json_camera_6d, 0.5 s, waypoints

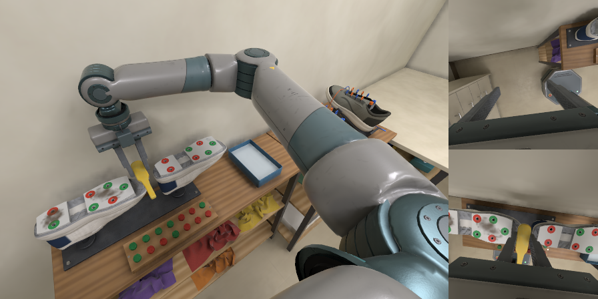R -253 56 589, 0 72 69, 82 -40 42, 34. L -650 302 199, 0 72 69, 83 -38 40, 128. Base. Head -33 44. Camera 653, 0 -72 -69
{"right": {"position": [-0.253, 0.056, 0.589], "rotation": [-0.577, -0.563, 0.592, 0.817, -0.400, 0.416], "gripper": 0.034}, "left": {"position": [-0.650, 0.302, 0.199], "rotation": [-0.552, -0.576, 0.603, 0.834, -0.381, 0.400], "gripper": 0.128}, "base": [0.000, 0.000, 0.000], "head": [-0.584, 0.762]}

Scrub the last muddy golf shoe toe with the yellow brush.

{"right": {"position": [-0.296, 0.090, 0.578], "rotation": [-0.578, -0.564, 0.590, 0.816, -0.398, 0.419], "gripper": 0.000}, "left": {"position": [-0.650, 0.302, 0.199], "rotation": [-0.552, -0.576, 0.603, 0.834, -0.381, 0.400], "gripper": 0.128}, "base": [0.000, 0.000, 0.000], "head": [-0.584, 0.762]}
